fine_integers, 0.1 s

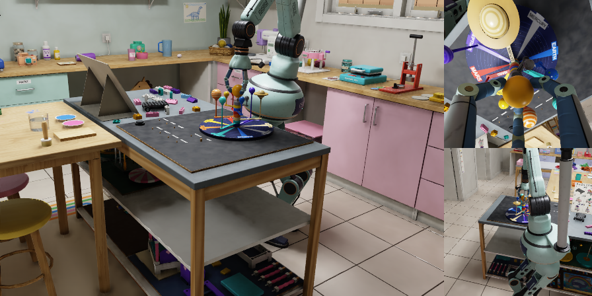R -91 -490 949, -2 -9 -100, -13 -99 10, 44, tips 0 -30 145, 26 16 146, -26 16 146. Base. Camera 637 -2156 1331, -41 85 -34, 90 44 2
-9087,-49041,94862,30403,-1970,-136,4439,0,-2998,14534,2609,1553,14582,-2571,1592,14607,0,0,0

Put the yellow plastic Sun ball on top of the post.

-9139,-48983,93742,30398,-1973,-138,2945,0,782,12329,-1881,-1153,10944,1890,-1134,10871,-1,1,-1
